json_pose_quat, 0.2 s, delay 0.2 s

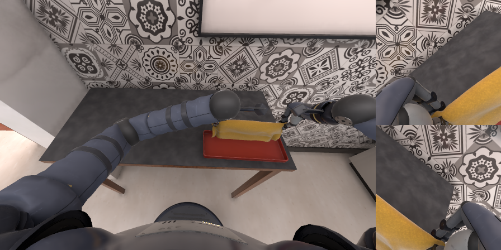R 463 -353 118, 0 0 -100, 100 -1 0, 0, tips 15 36 125, 24 48 125, 6 49 126, -10 43 56, -22 41 51. L 465 -88 117, 0 0 -100, -100 2 0, 0, tips 15 -39 126, 24 -53 126, 6 -52 126, -10 -43 56, -22 -42 51. Base. Head 3 53. Camera 124 4 545, 60 3 -80, 5 -100 0
{"right": {"position": [0.463, -0.353, 0.118], "rotation": [0.001, -0.710, -0.705, -0.001], "gripper": 0.000, "thumb": [0.015, 0.036, 0.125], "index": [0.024, 0.048, 0.125], "middle": [0.006, 0.049, 0.126], "ring": [-0.010, 0.043, 0.056], "little": [-0.022, 0.041, 0.051]}, "left": {"position": [0.465, -0.088, 0.117], "rotation": [0.001, -0.701, 0.714, -0.001], "gripper": 0.000, "thumb": [0.015, -0.039, 0.126], "index": [0.024, -0.053, 0.126], "middle": [0.006, -0.052, 0.126], "ring": [-0.010, -0.043, 0.056], "little": [-0.022, -0.042, 0.051]}, "base": [0.000, 0.000, 0.000], "head": [0.052, 0.930]}

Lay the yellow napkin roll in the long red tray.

{"right": {"position": [0.461, -0.353, 0.095], "rotation": [0.001, -0.710, -0.705, 0.000], "thumb": [0.021, 0.079, 0.101], "index": [0.016, 0.028, 0.115], "middle": [0.003, 0.028, 0.112], "little": [-0.021, 0.041, 0.051]}, "left": {"position": [0.463, -0.087, 0.094], "rotation": [0.001, -0.701, 0.713, 0.000], "thumb": [0.021, -0.085, 0.099], "index": [0.018, -0.030, 0.115], "middle": [0.004, -0.031, 0.112], "ring": [-0.011, -0.044, 0.055], "little": [-0.021, -0.041, 0.051]}}
